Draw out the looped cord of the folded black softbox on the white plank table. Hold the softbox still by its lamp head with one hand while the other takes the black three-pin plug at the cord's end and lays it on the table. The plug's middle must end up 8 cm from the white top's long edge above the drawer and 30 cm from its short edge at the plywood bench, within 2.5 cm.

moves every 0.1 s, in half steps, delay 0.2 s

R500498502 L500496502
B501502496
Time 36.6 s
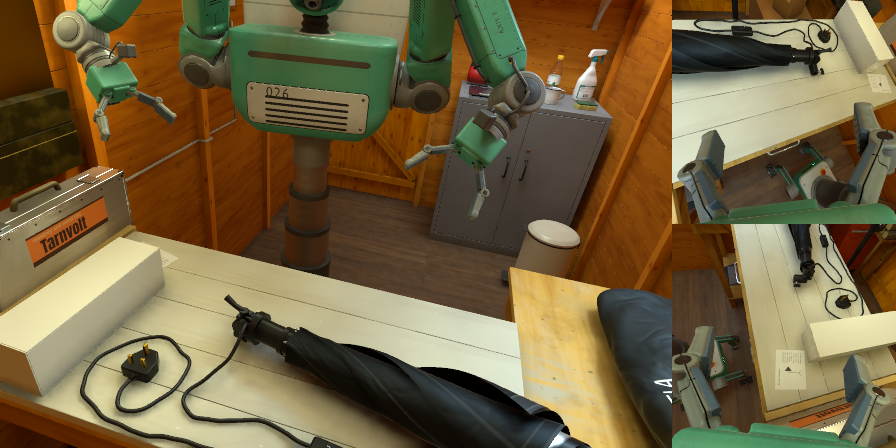C531 R413575453560566456438504422116e435480505 L550580417441568456420457541116e544481485

B503507484
B506515468
L504500501 B509522453
B511527442
B513531434
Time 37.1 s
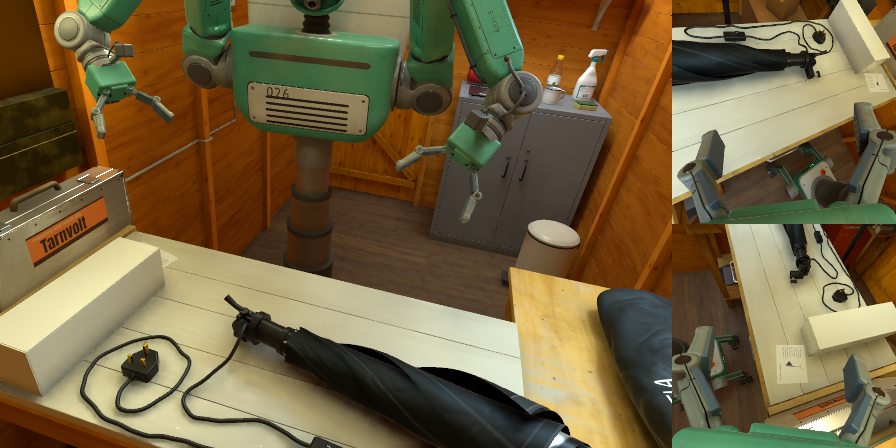C531 R409576456558566452433504426116e435480506 L544580412439568459422458547116e544481481

B514532429
B515532429
B514529434
B512526441
B509520452
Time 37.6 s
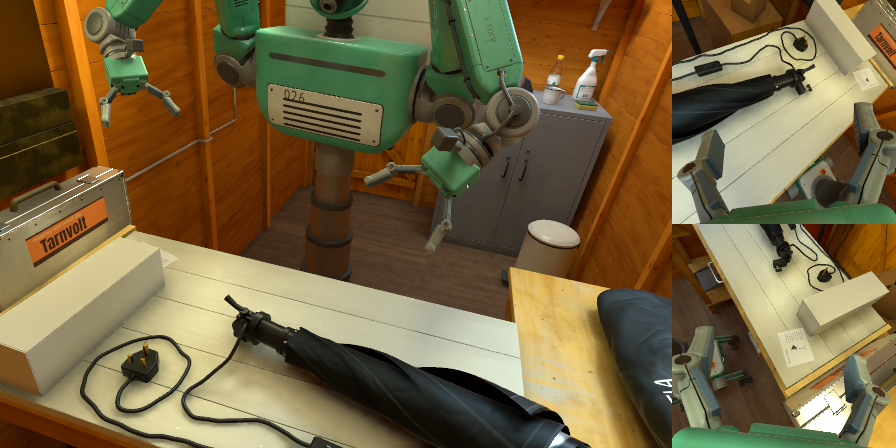C531 R407575468543567439417504445116e443480510 L527580391430568476436457564116e543481460

B506514466
B503508482
hold
hold
hold
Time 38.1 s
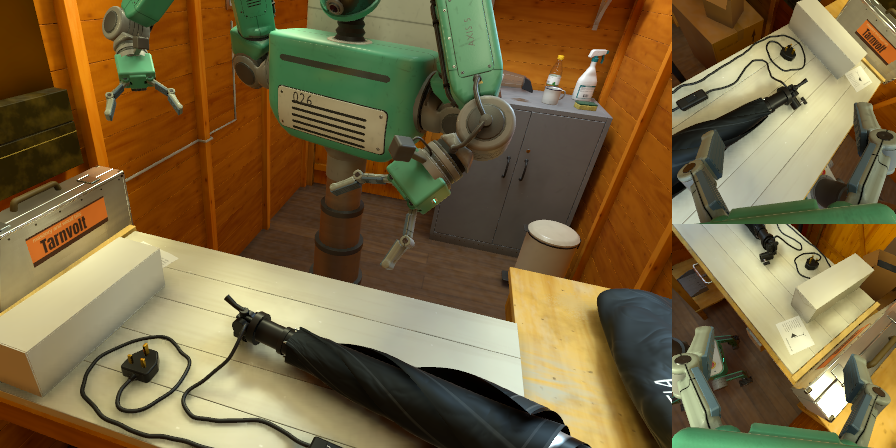C531 R406575475535567434410504456116e447480512 L514580383428568486446457572116e538481448

hold
hold
hold
hold
hold
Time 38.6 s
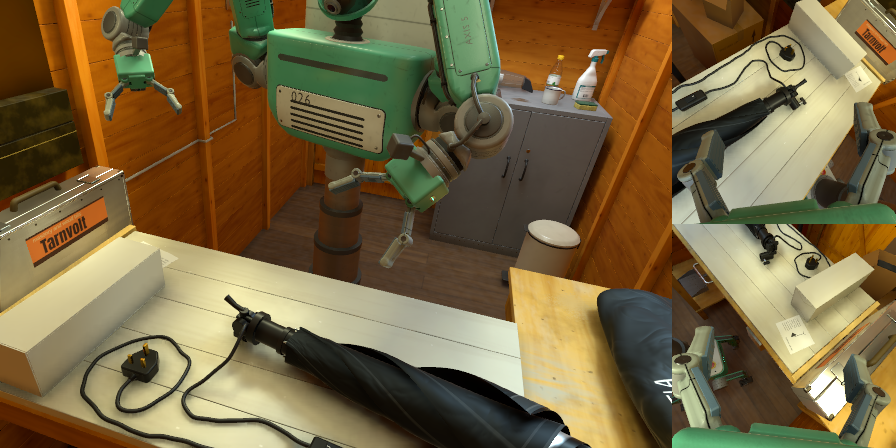C531 R405575475535566434410504456116e448480512 L514580384428568485445457572116e538481448

hold
hold
R502488502e498492498 L502488502e499494496
R502474502e498478498 L502474502e499478496
R502460502e496464497 L502458502e498464498
R500450502e500458500 L500448502e498458500
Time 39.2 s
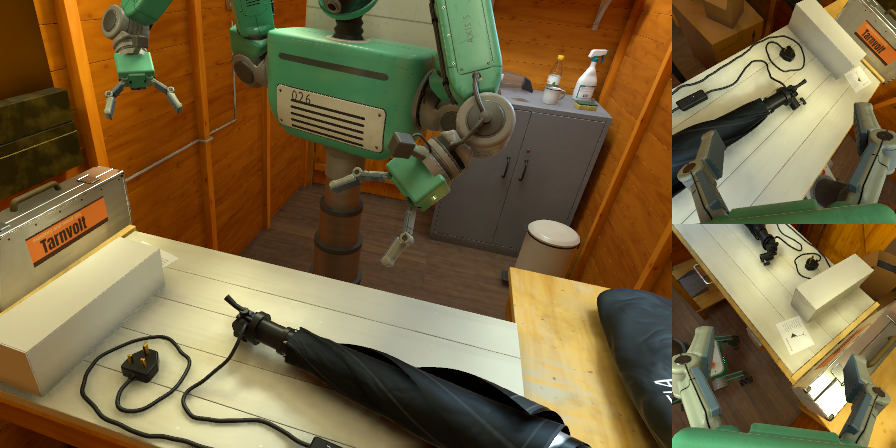C531 R406574475535566434410504456116e448479512 L514579383428568485445457572116e539480447

R500444502e504456503 L500444502e499456504
R501450504e502458500 L499450504e500458502
R501456504e496460497 L501456504e498460498
R500456502e497460495 L502456502e499460496
R500454500e496460497 L500454502e499460496
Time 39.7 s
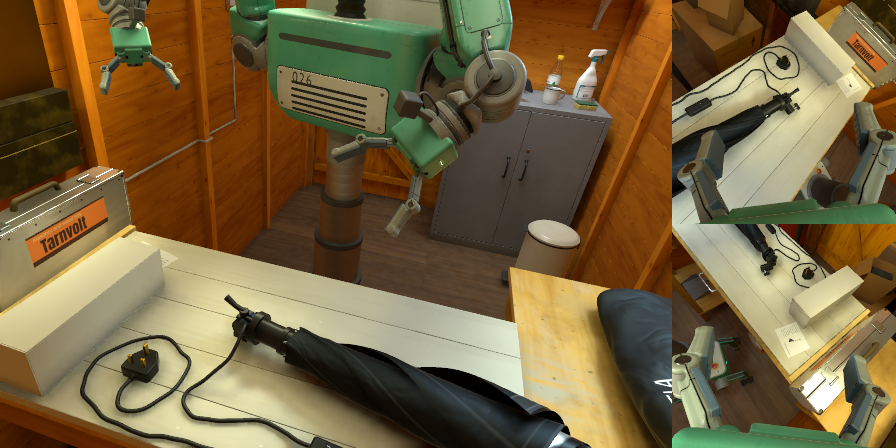C531 R406561475535567434410504456116e449468513 L514566384428568485445457572116e539469449

R500456502e496460497 L500454502e499460496
R502458502e496460497 L502456502e497462495
R502458502e497462495 L502458502e497462494
R502464502e491462493 L500464502e497464490
R499478504e487472490 L500478502e498472486
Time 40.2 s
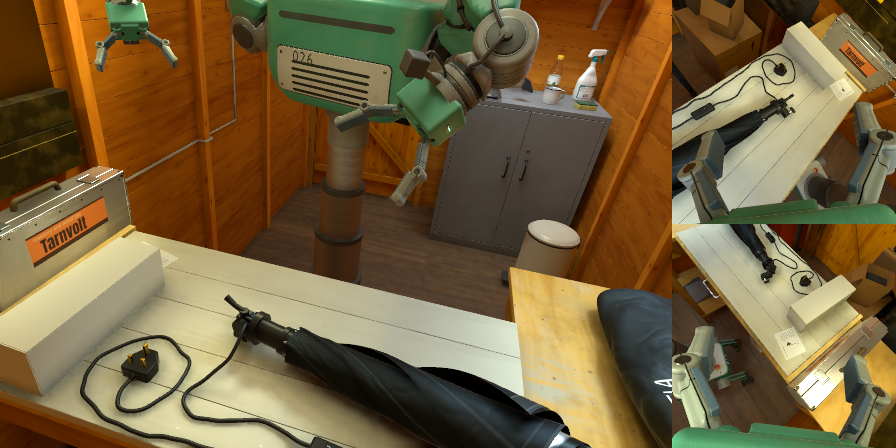C531 R406550475535567434410504456116e449457513 L514555384428568485445457572116e539458449

hold
hold
R502496502
hold
hold
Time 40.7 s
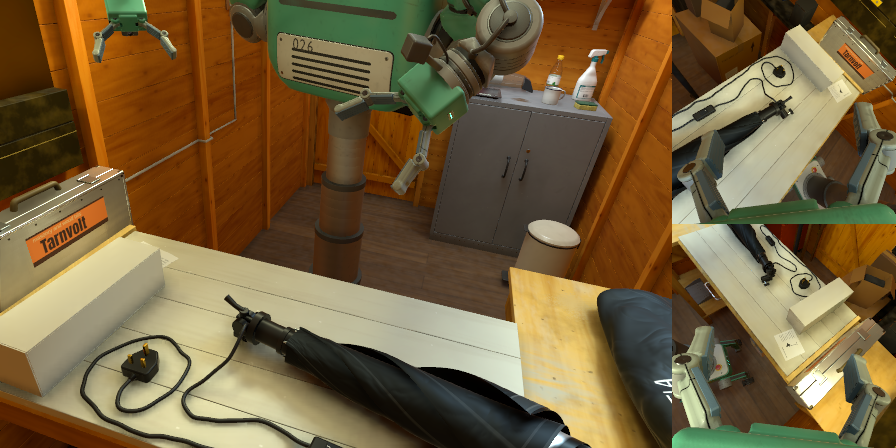C531 R406547475535567434410504456116e447451512 L514552383428568486445457572116e539452447

Le515496494
Le552484489
Le581478483
Le593482480
Le594488478
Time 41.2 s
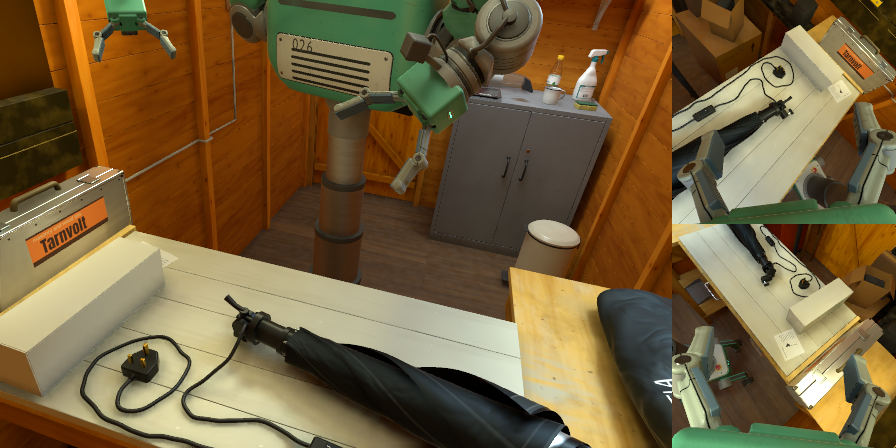C531 R405547475535566434410504456116e448451512 L513552383428568485445457572116e544450446

Le592496478
L502496502e590502476
Le588508476
Le584512475
Le578518474
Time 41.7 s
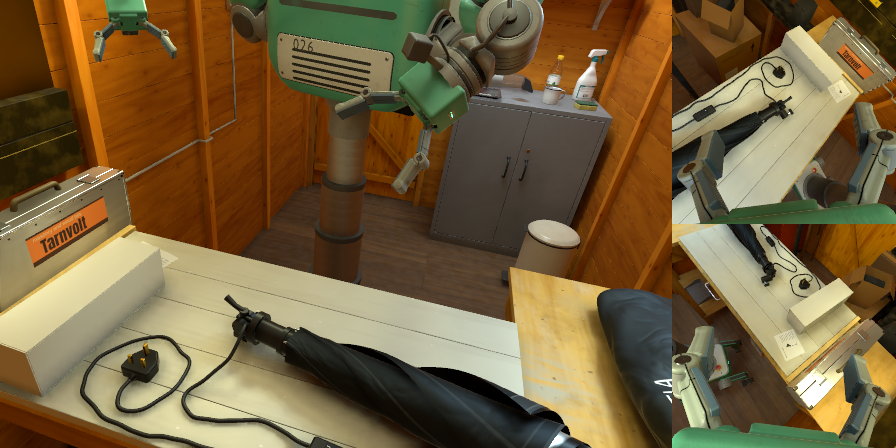C531 R406546475535566434410504456116e448451512 L514551383428568485445457572116e569448441

R500498502500500500460 L499496504500500500460e572522475
R506518499508494503460e492502497 L490494503500498498460e538514485
R513544496519484507460e482504496 L473492502499494496460e495502495
R515560496527478510500e475506493 L459490503497492494500e466494501
R514566498527474510500e471508490 L449492503497490492460
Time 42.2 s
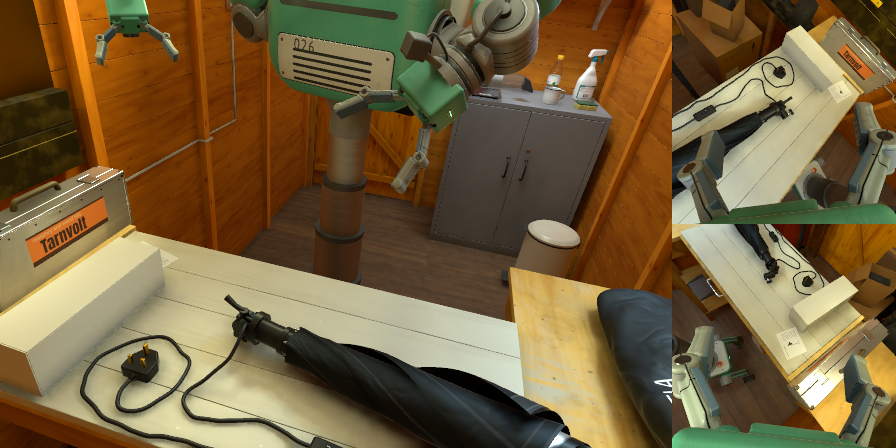C531 R407548475536568436411504454116e447451512 L513551383428568485445457572116e589451436

R518566498525474509460e472512486 L445494503497488492500
R524564499523472511481e472514482 L443498502495486491500
R529562498520470513500e477516477 L443502500495486491500
R533564496518468513500e482524467 L445508501495486491500
R535564495515468512500e480528467 L443514500495488491500e482526455
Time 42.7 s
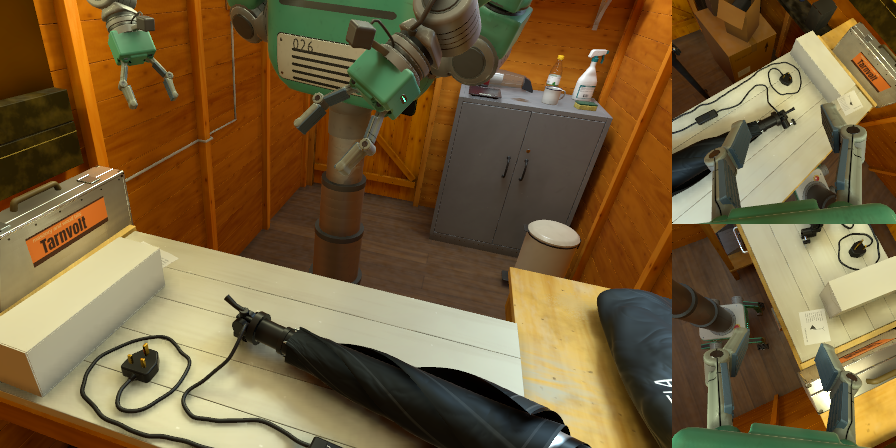C531 R413568473541585466425510434060e440453510 L499551383436573475434465566073e578450437

R539564493513466512500e476528470 L445516501497488490500e499542435
R542564492509466511500e481530465 L448518499497488492500e486542438
R546564488507464511500e481534461 L449522501497488492500
R553564485503464510500e490538458 L449526501495488493500
R557564482497464510500e496540455 L447526503495488493500
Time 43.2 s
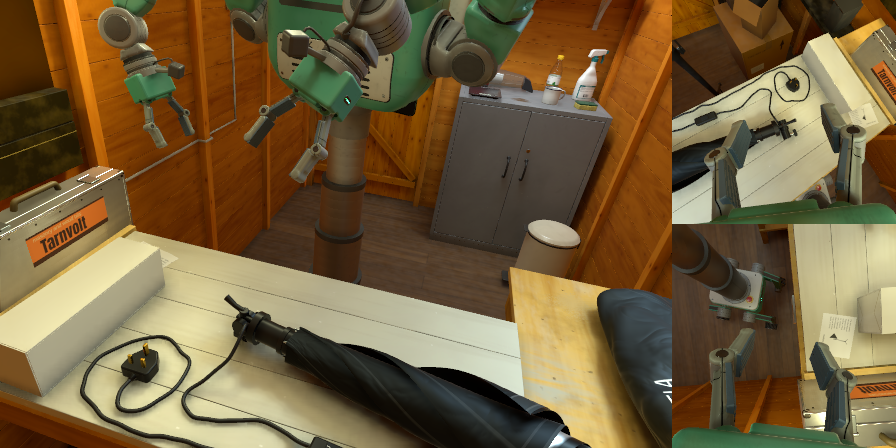C531 R423586470538592490448512415059e434460502 L484556382447578466423473558073e574457425

R566564475493464507500e488544458 L451530503495488491500
R573560468489464507500e489546460 L453532502497490492500e413516502
R578556462485466506500e495546459 L453536502497490494500e412520506
R582552459481470506500 L453536502497490494500
R587546453479474503500 L457538502497490494500
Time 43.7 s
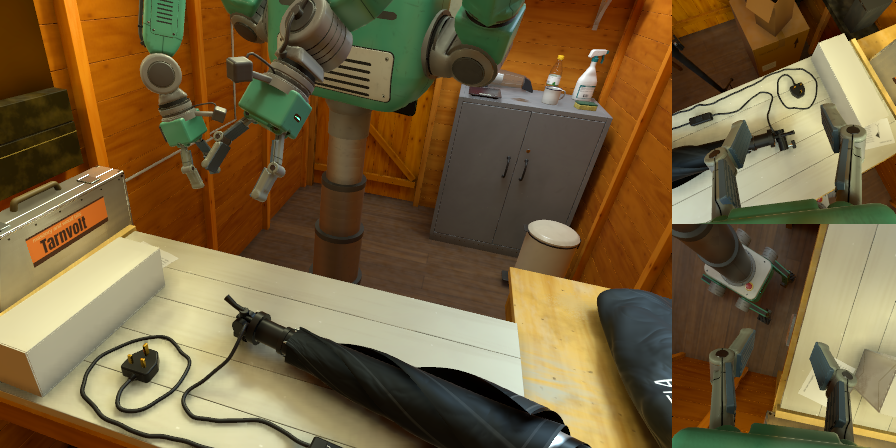C531 R438602463533594498476506403059e432470491 L472564382456580459416480551073e554461422

R590538450475478503500 L459538503497490494500
R590530446474482500500 L461540503497490494500
R588522443472486500500 L459540503497492494500
R587514437470490500500 L461542503497492494500
R588508431468494498500 L462544501497492494500e444550494
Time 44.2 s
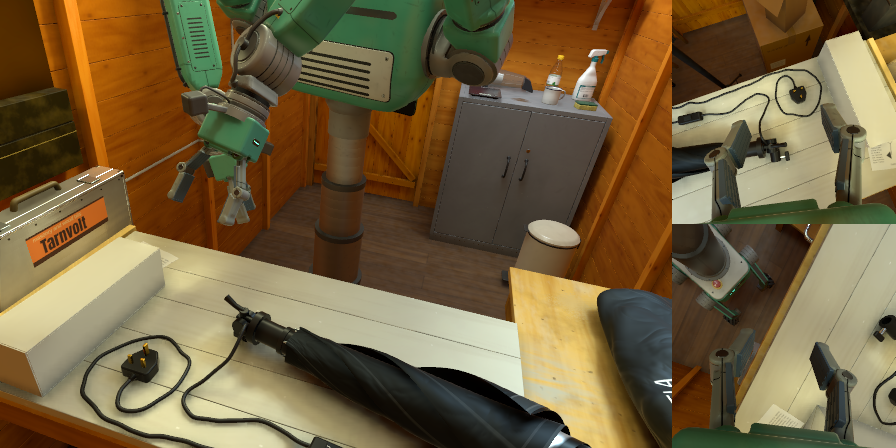C531 R464615448532594486501485401059e429483482 L459576381466581453410488543073e535468424

R585500427466500497500 L464544501497492495500e454556484
R577492422466506497500 L467542502497492495500e460556482
R568486416464510497500 L469540502497492495500e459554490
R560482415464516499500 L471540502497492495500
R542478417466522499500 L473536502499494496500
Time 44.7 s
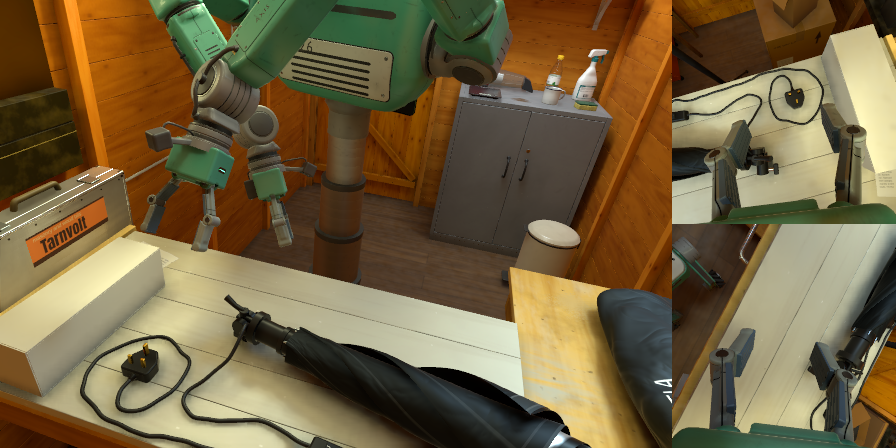C531 R486616428532586460502457410059e421502475 L449589381475582448407494536073e521481422

R527474419470526498500 L477532503499496496500
R506478424474528498500 L480530501499494496500
R489480430476532499500 L482528502
R476486440480532499500 L484526502498496498500
R468492451484532502500 L486522502496496497500
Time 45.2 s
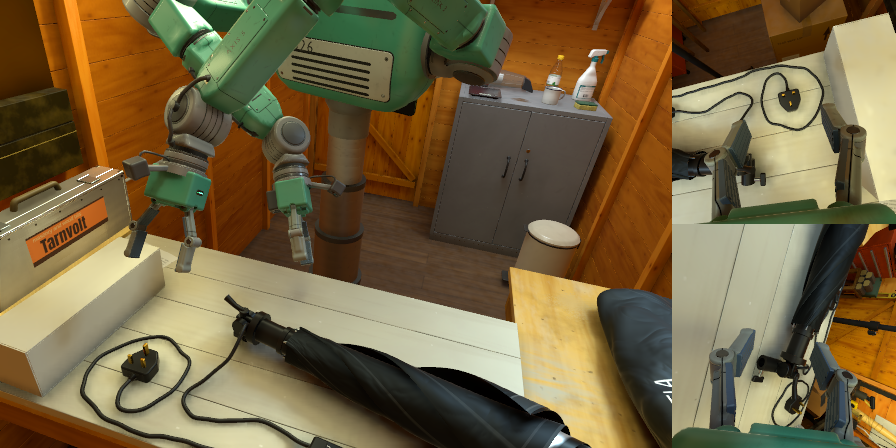C531 R494612408522573435486436424059e423518471 L443598381481582446405498531073e511492423

R474494470490524501500 L489514505
R487496490
L500496502500500500500
hold
L502496502
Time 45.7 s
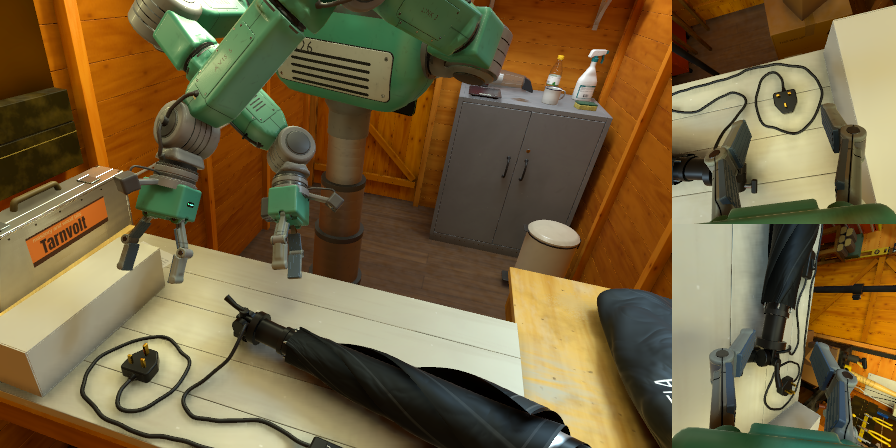C531 R488610397506564424471428437059e425524469 L439603381484582445404500529073e507498424

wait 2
R501496504 L501496504
R501494504 L501494504
L501492504
L501494504
hold
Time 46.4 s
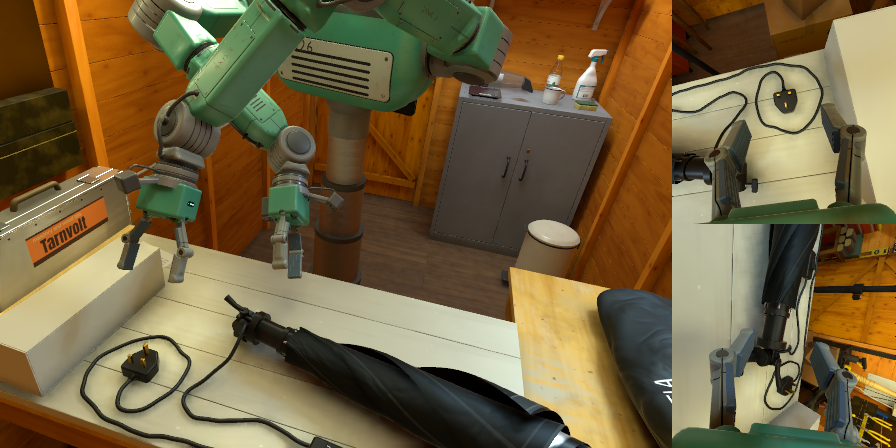C531 R489610397506564424471428437059e425524469 L439603381484582445404500528073e507498424

hold
R493518489 L499514494
R489538476500500502500 L498532486
R487552464 L495550479e493558481
R487552460 L493556475e493568477
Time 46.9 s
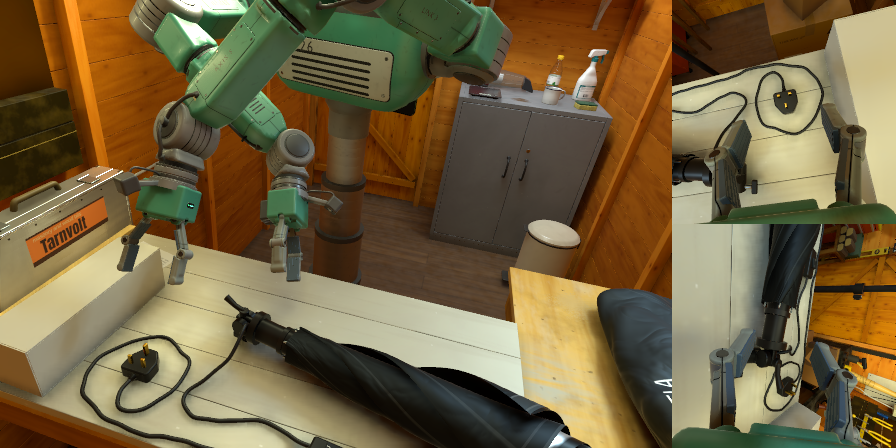C531 R488613395506564424471428437059e426525469 L439605380484582445404500528073e507499424

R491548460 L496560471500498500500
R497540461e514558500 L496560471
R501534466e505566505 L495560477
R498528471e510554503 L495554479500500502500
R499520476e516536502 L494546481
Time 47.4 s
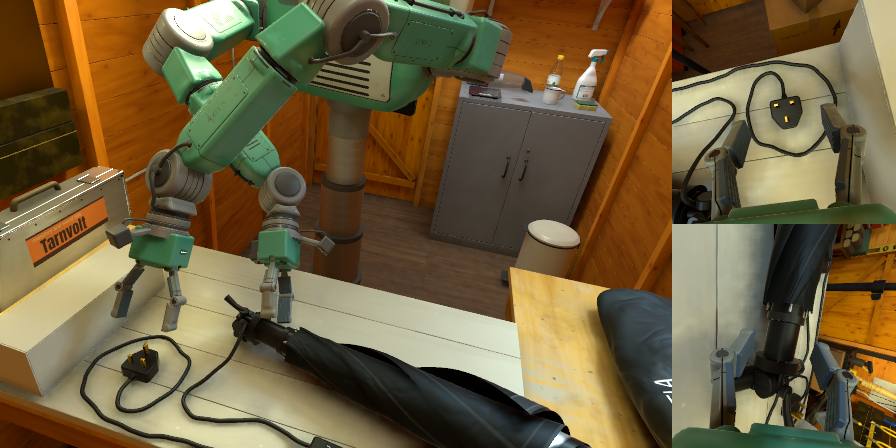C531 R486626384505564424471428437059e430538468 L438622372485582445404501527073e505515419

R502512482498500500472e514530502 L496540483
R503506492e506524503 L498536488
L497530492
L497522494
L499514496
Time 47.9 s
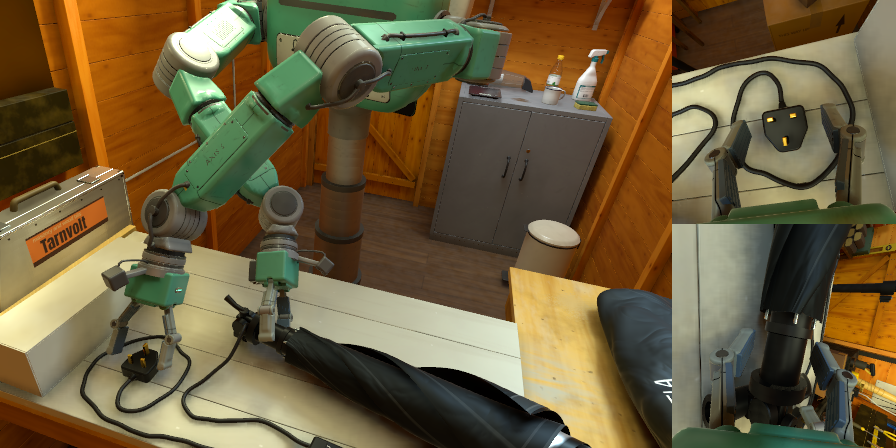C531 R486631379506564423471428437059e432548469 L436634367484582445404500527073e504530418

L500506500
hold
hold
L501494504498500500468
R500496502500500500490
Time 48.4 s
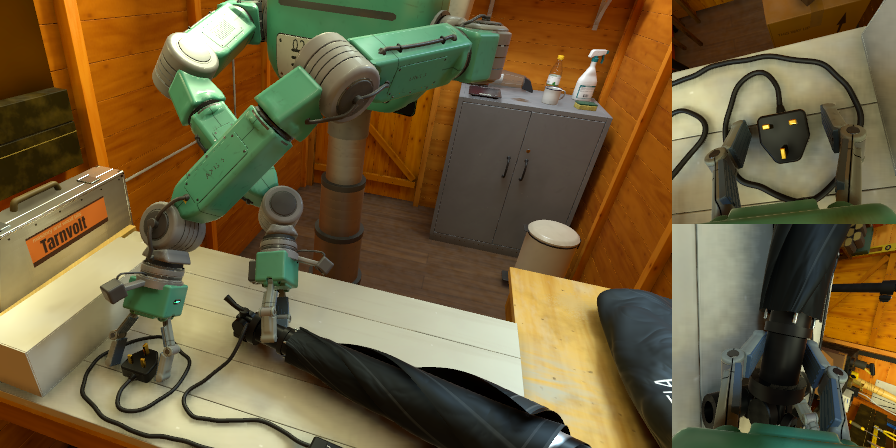C531 R486631379506564423471428437037e432548469 L436638366484582445404500527073e504536418

L502496502
hold
hold
hold
L501494504
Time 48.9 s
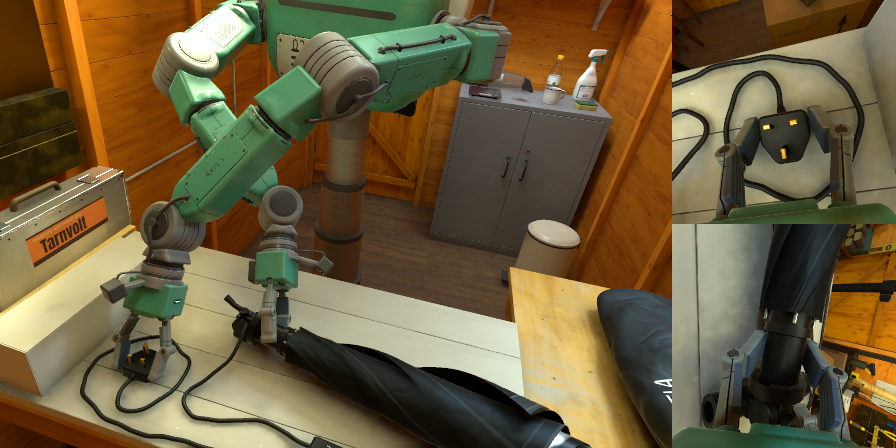C531 R486631379506564424471428437037e432548469 L436638366484582445404500527047e504536419

R499494504 L501480504
R499492504 L499462504
L499444504500500500490
L501438504
R499492504 L501456504
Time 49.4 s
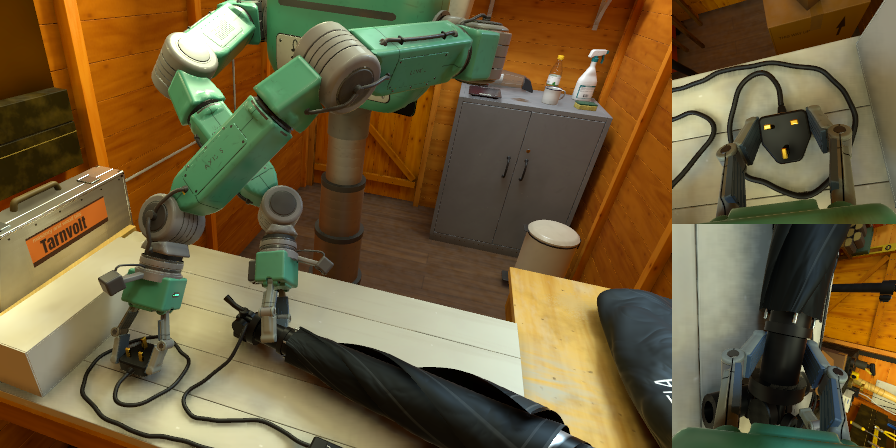C531 R486631379506564424471428437037e432548469 L435633366484582445404500527047e504532418

hold
R500494502
L502496502
hold
hold
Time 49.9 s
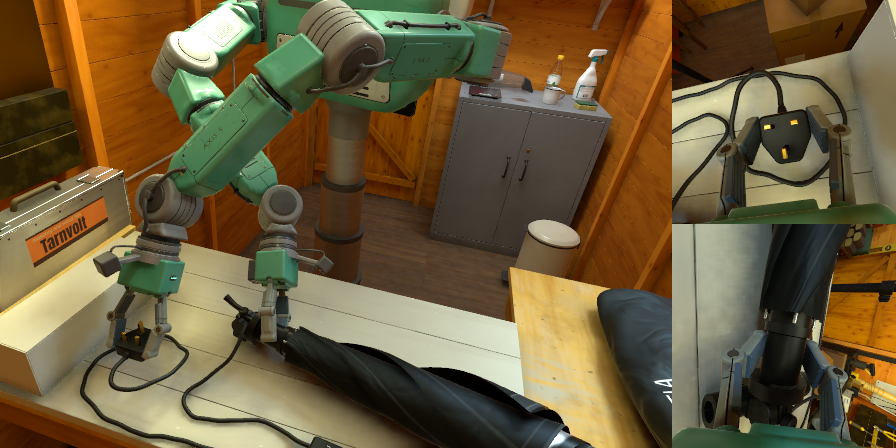C531 R486631379506564424471428437037e432547469 L436626366484582445404500527047e504525418

hold
hold
L512468500500506500500
L525438493500512500500e529442478
L538414487500516500500e544420472
L548408486500518500500e552414473
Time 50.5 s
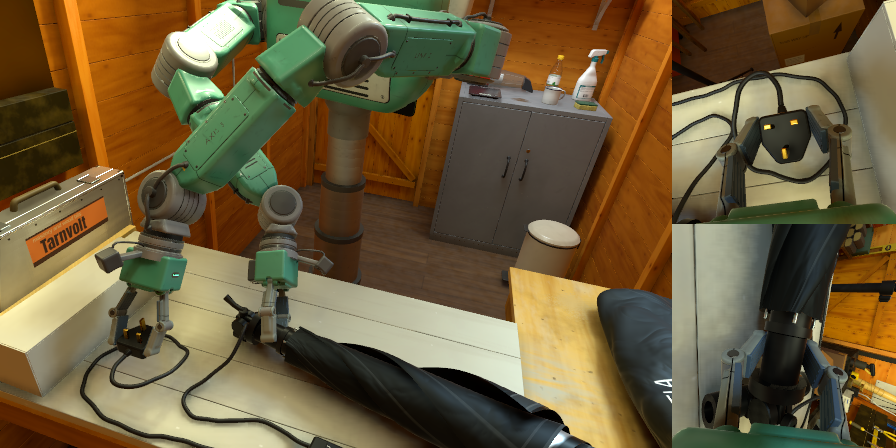C531 R485631379506564424471428437037e432547469 L437622365483582445405500530047e505522418

L556408487500520500500e562414474
L564412487500522500500
L572428488502526500500
L578442488500532500500
L586458492500534498500e591454472
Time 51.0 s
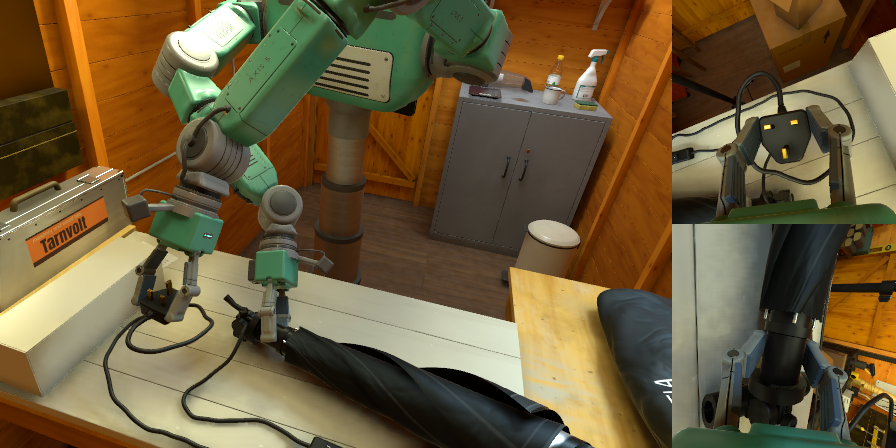C531 R486631379506564424471428437037e432547469 L451600360472582449412500547047e520497412

L592470494500536498500
L597480497500538500500
L601488500500538500500
L603492502500536500500
L600496504500536498500
